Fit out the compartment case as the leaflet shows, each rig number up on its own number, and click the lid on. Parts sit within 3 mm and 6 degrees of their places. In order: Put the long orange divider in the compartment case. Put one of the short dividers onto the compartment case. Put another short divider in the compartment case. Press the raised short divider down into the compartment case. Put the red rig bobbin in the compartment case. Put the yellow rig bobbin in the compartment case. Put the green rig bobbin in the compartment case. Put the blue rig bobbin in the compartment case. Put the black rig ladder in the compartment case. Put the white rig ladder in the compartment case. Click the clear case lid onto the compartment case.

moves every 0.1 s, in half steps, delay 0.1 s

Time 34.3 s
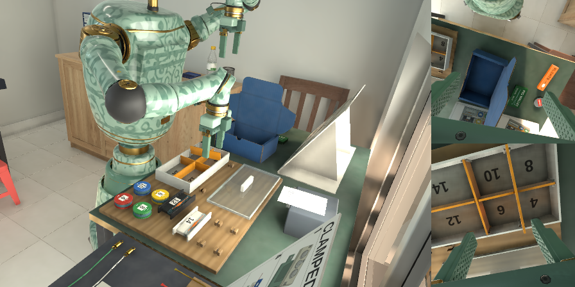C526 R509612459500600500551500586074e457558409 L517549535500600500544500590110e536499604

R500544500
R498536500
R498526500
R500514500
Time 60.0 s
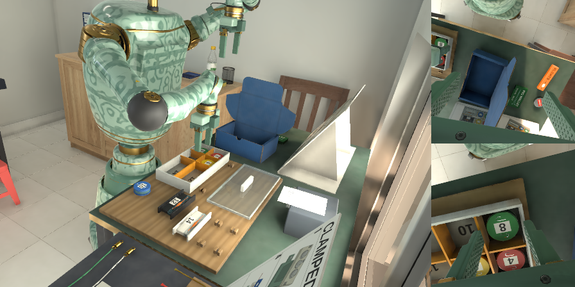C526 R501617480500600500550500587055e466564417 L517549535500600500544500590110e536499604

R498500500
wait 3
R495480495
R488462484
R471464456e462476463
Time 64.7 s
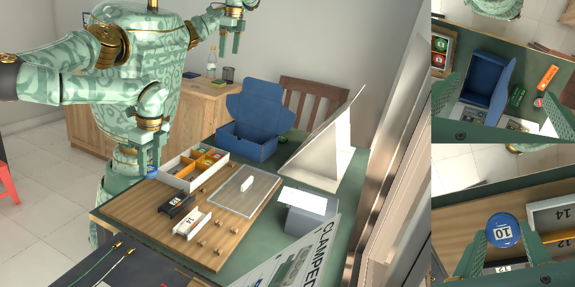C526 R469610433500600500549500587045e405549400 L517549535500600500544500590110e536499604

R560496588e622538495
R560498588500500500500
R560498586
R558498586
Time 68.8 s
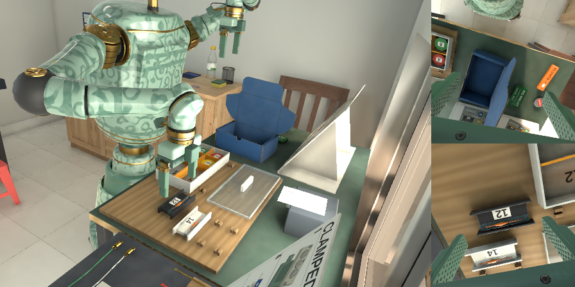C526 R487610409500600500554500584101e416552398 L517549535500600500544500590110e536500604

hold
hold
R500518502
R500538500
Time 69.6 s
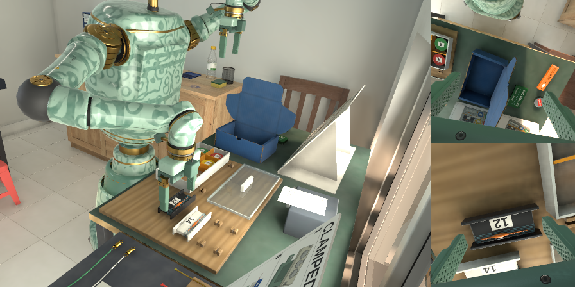C526 R487622409500600500553500585101e417557399 L517549535500600500544500590110e536500604

R500512500
R498502500500500500460
R498498500500500500460
R498500500500500500460
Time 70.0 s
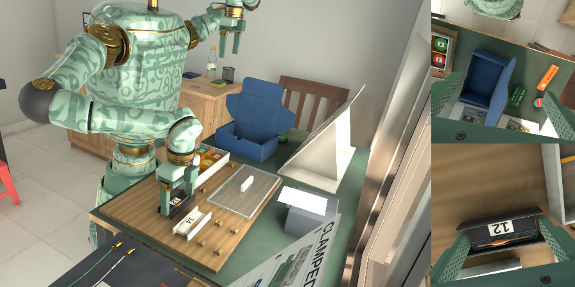C526 R487624409500600500553500585087e417557399 L517549535500600500544500590110e536499604

R500500500500500500490
R500498500500500500490
R500498500500500500490
hold
R498500500
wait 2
R500482500
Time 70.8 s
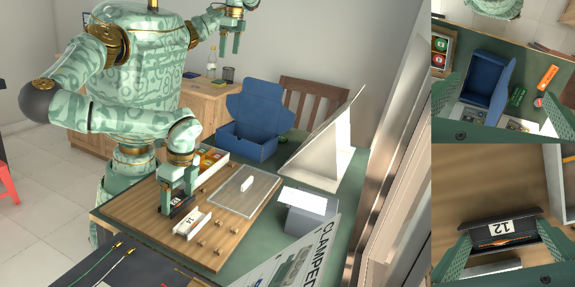C526 R487624409500600500553500585087e417557399 L517549535500600500544500590110e536500604

R500462504
R502444516
R508436533
R515452558500498500500
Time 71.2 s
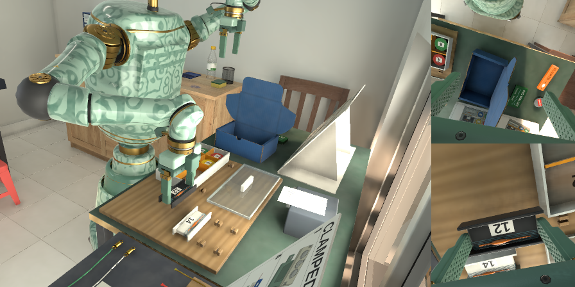C526 R488613413500600500553500585087e417554399 L517549535500600500544500590110e536499604

R519476579
R520492587500498500500
R520498585
R517498575502498500500
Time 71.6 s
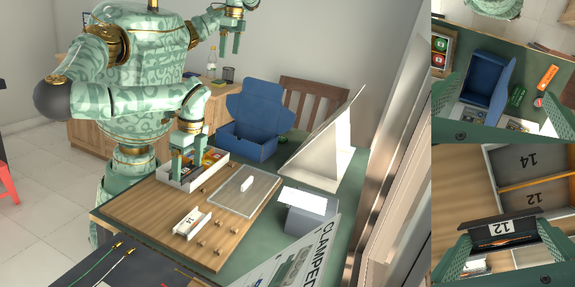C526 R493610431500600499552501586087e428555399 L517549535500600501544500590110e536499604

R513498560502496500500
R509498543
R507500527
R502500514
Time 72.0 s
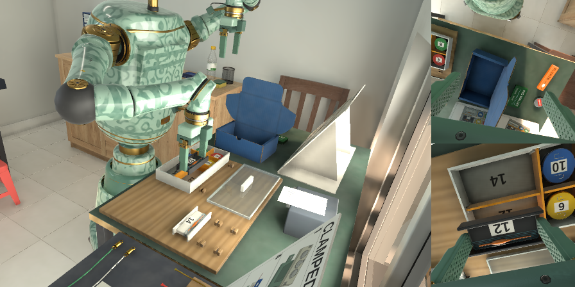C526 R495610441500600500550500586087e435557401 L517549535500600500544500590110e536499604

R500498504
hold
hold
R500518498
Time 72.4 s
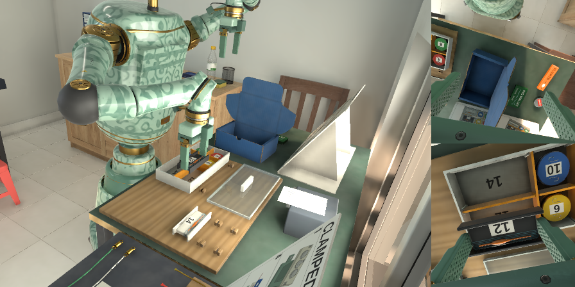C526 R495610441500600500550500586087e436557401 L517549535500600500544500590110e536499604

R500536498
R500544500
R500546502500500500500e497532508
R500538502
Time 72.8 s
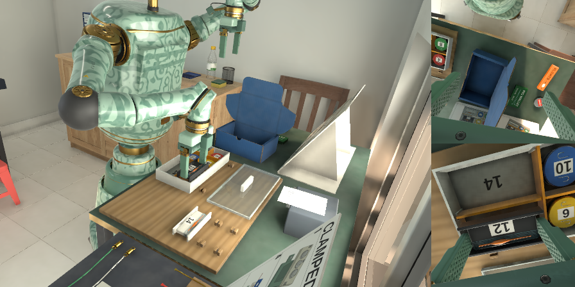C526 R495619441499600500550500586087e435562402 L517549535500600500544500590110e536500604

R498526500500500500510
R498512500500500500504
hold
hold
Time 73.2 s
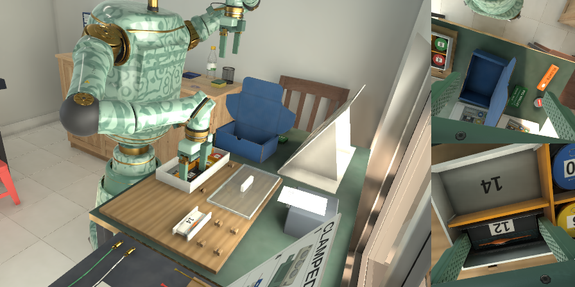C526 R495623441499600500550500586091e435564403 L517549535500600500544500590110e536500604

R500498500
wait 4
R498478500
R499458496
R501446476
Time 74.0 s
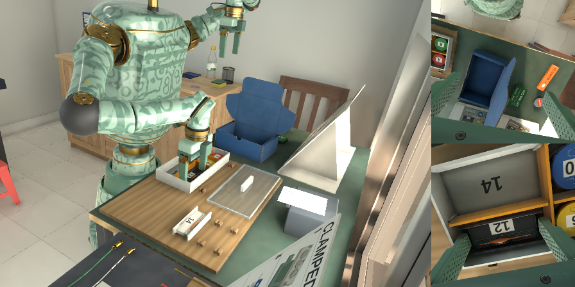C526 R495619441500600500550500586091e435562402 L517549535500600500544500590110e536500604

R504444450500500500503
R505462424
R505484408
R506496402
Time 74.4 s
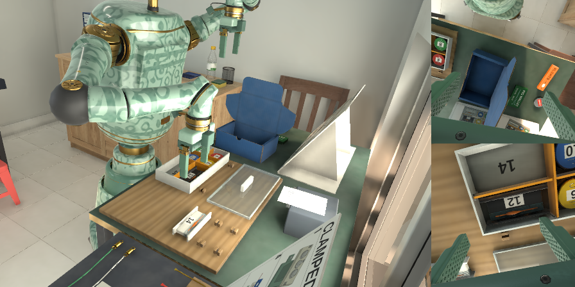C526 R496610428500600501550500586094e429556400 L517549535500600500544500590110e536500604

R506498402498500500504
R506500402
R506500406
R506500416
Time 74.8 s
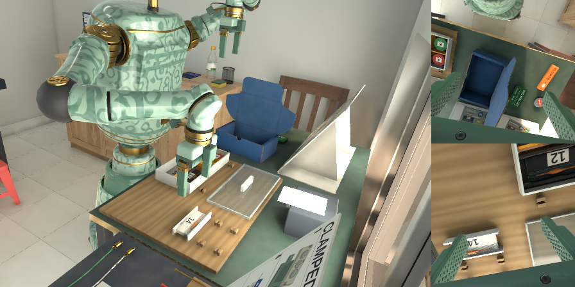C526 R497610406499600501550500586098e426555399 L517549535500600500544500590110e536500604

R505500430
R504500450
R502498470498500498503
R502498486
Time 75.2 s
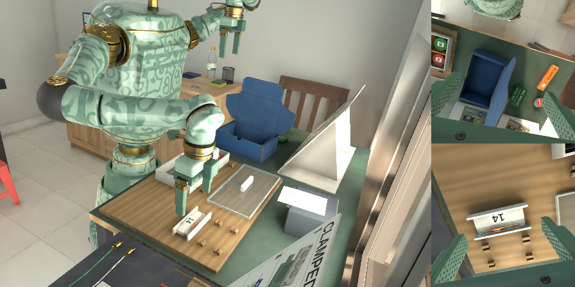C526 R498610392499600501550500586098e426555399 L517549535500600500544500590110e536500604

hold
hold
hold
hold
hold
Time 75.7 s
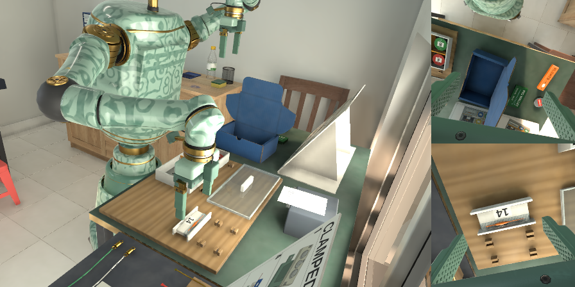C526 R498610391500600500550500587101e426555399 L517549535500600500544500590110e536500604

R500518502
R500538502
R502550502
R502550502
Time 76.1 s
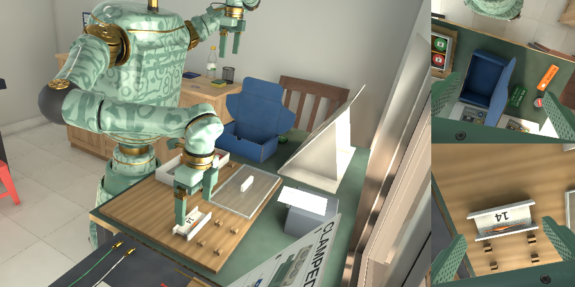C526 R498617392500600500550500587101e427558400 L517549535500600500544500590110e536500604

R500540502
R498528500
R498514500
R500504502500500500460
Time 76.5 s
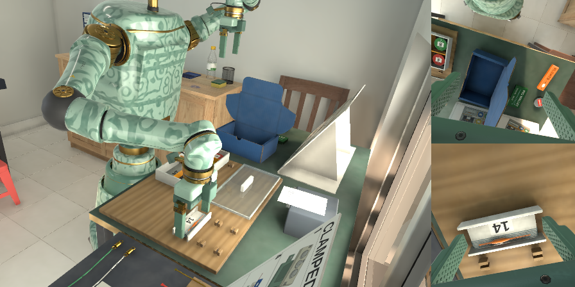C526 R498624392500600500550500587101e427561400 L517549535500600500544500590110e536500604

R500498500500500500460
R498498498500500500460
R498498500500500500490
R498498500500500500490
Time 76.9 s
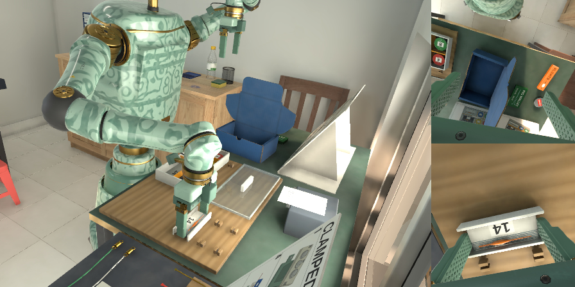C526 R498624391500600500550500587087e427561400 L517549535500600500544500590110e536500604

R500498500500500500490
hold
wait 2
R498478502
R498458504
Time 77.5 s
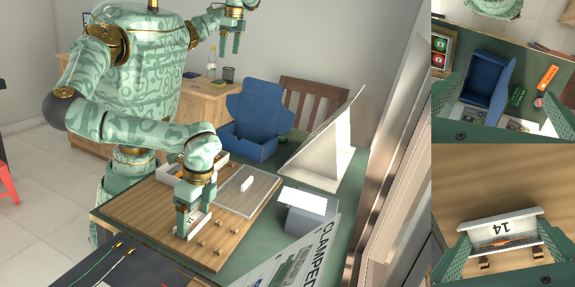C526 R498624391500600500550500587087e427560400 L517549535500600500544500590110e536500604

R493442521
R487436543
R480454566
R473480585
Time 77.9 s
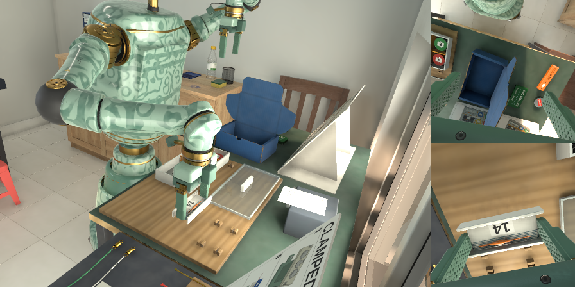C526 R497611398500600499550500587087e424555399 L517549535500600500544500590110e536500604

R472494595
R470500597
R470500597
R472500597502500502500
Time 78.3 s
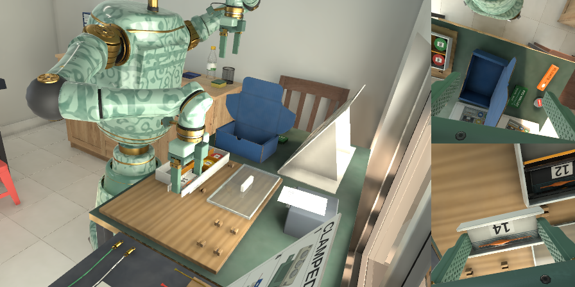C526 R491610418500600499550501587087e421555399 L517549535500600501544500590110e536500604

R472500597
R472500595
R474500583
R479500570
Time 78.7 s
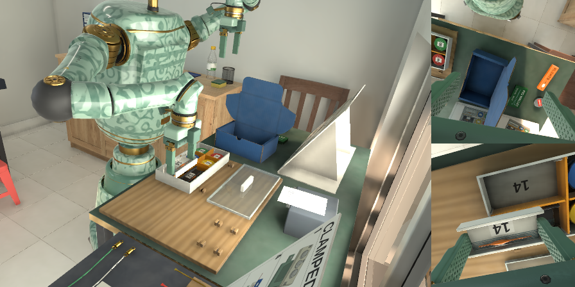C526 R485610439500600499550501586087e426556399 L517549535500600501544500590110e536500604

R486500551
R490500531
R494500515
hold
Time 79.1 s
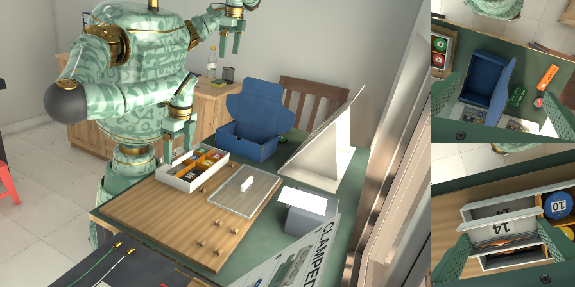C526 R482610448500600500550500586087e430557400 L517549535500600500544500590110e536500604

hold
hold
R498516500
R498534498
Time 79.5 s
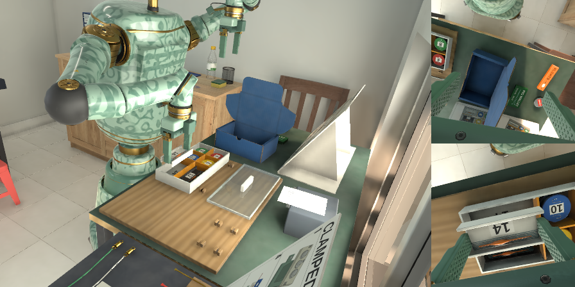C526 R482612449499600500550500586087e429558400 L517549535500600500544500590110e536500604

R500544498
R500546500
R498538500
R498526502500500498510
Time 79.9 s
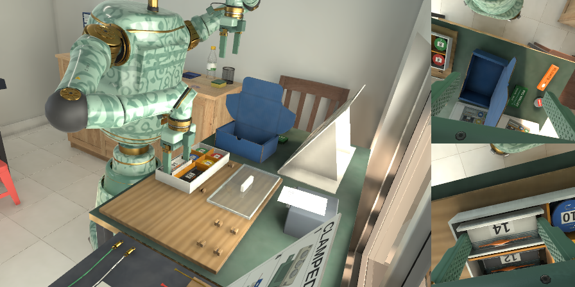C526 R482621448499600500550500587087e428563401 L517549535500600500544500590110e536500604

R500512502500500500504
hold
hold
hold
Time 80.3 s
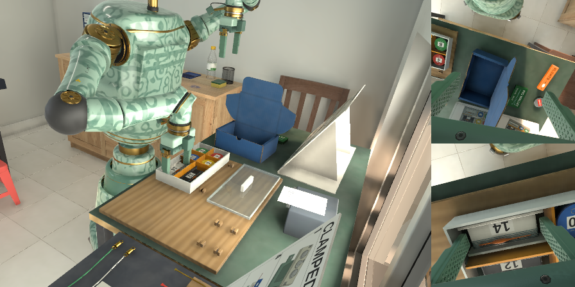C526 R482623448499600500550500587093e428563401 L517549535500600500544500590110e536500604

hold
hold
hold
R498476500
R502454498500498500493
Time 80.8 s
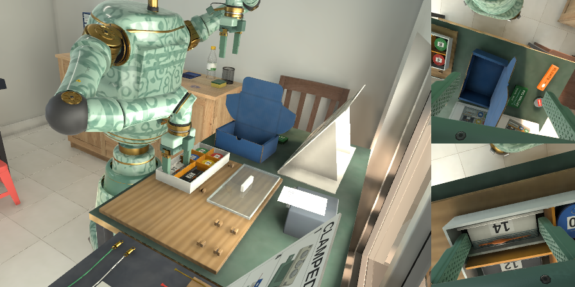C526 R482622448499600500550500587091e428562401 L517549535500600500544500590110e536500604

R525442495500480500500
R550442488500458500490
R570464484500442500500
R581488482500434500489e554518517
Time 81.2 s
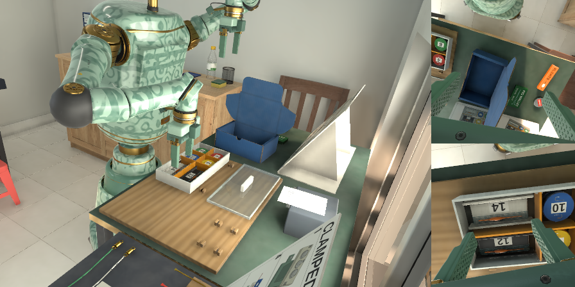C526 R490610446499600500530500595074e436558401 L517549535500600500544500590110e536500604

R583498480500430498500
R583500480500428498490
R583500480500428498500
R583500480500430498490
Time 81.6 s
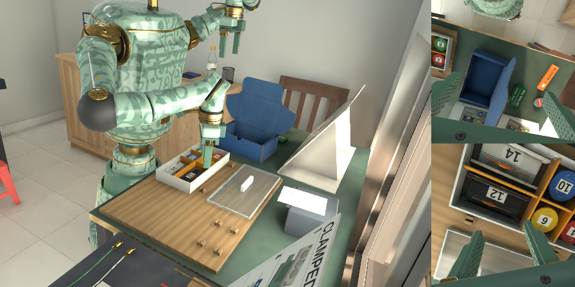C526 R508610442499600500477499597053e448563406 L517549535500600500544499590110e536499604

R583502480498430498500
R583502482498430498492
R575500483498438498500e552522539
R560500485498448498497
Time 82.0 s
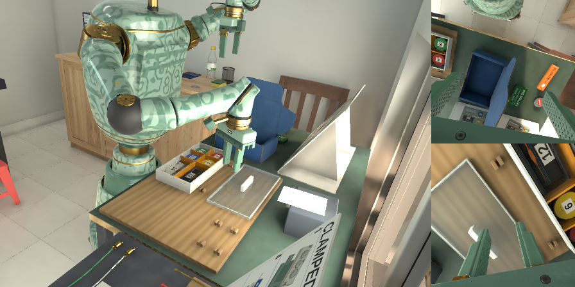C526 R526610437499600501431499572035e461567414 L517549535500600500544499590110e536500604

R544502489498462498500
R529500493498476498500
R513500496498488498500
hold
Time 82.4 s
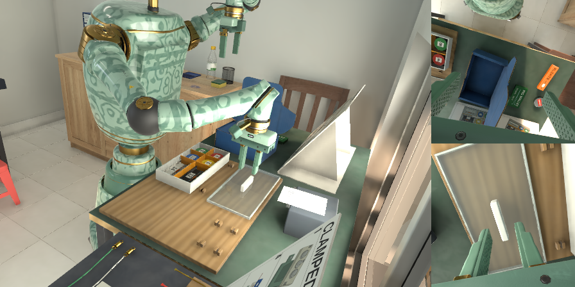C526 R535610435499600500415499552032e466568419 L517549535500600500544500590110e536500604

hold
hold
hold
R500516500
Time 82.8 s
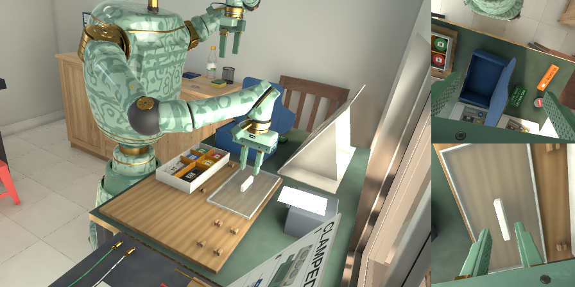C526 R535610435500600500414500552032e466568418 L517549535500600500544500590110e536500604

R500534502500498498500
R500546502
R498548500500498500500
R498538500
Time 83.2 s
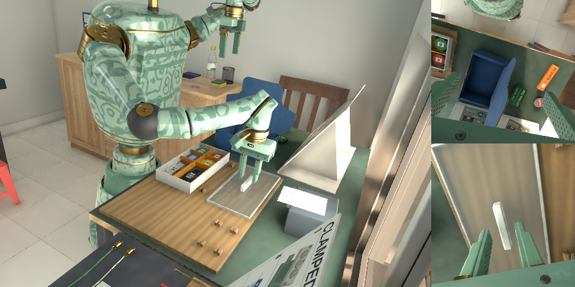C526 R535619435500600500414500550032e465573420 L517549535500600500544500590110e536500604

R500524502
R500512502
R500502500500500498468
hold
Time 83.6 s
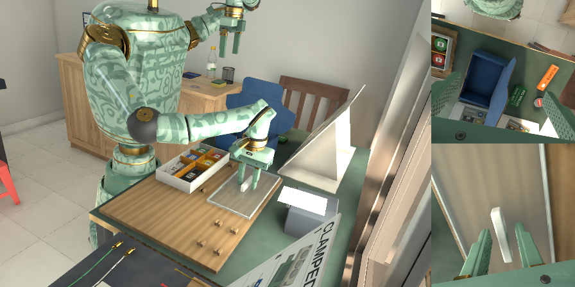C526 R535623435500600500414500550028e465575421 L517549535500600500544500590110e536500604

R500498500500500500500
hold
hold
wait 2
R500482500
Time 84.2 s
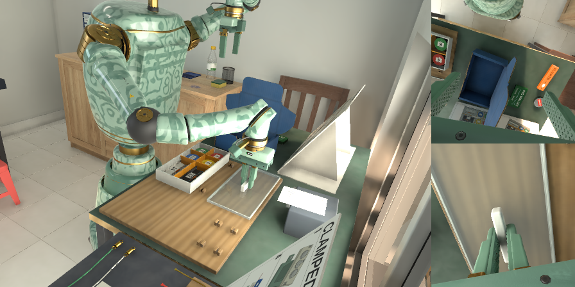C526 R535623435500600500414500550011e465575421 L517549535500600500544500590110e536500604

R496462501
R481444510
R461440521
R440458533
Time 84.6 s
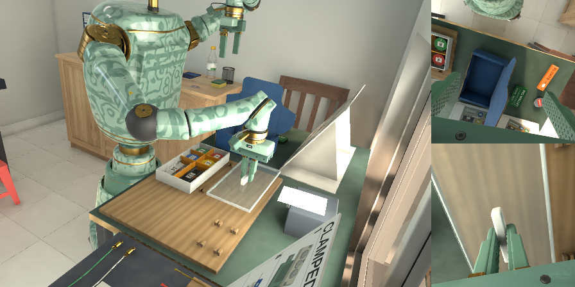C526 R533614437501600500414501550011e463570417 L517549535500600500544500590110e536500604

R424480541
R418494544e457500475
R416498546
R418500546
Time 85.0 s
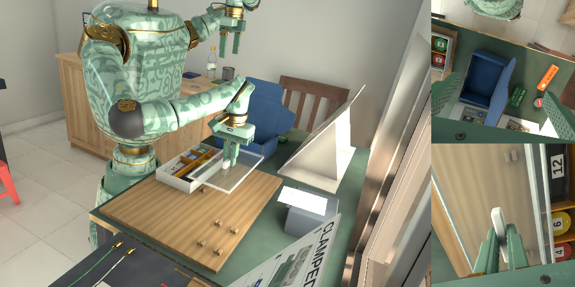C526 R517610446501600499414501550011e453569410 L517549535500600500544500590110e536500604

R420500545
R431500538
R444500531
R459500523502500502500
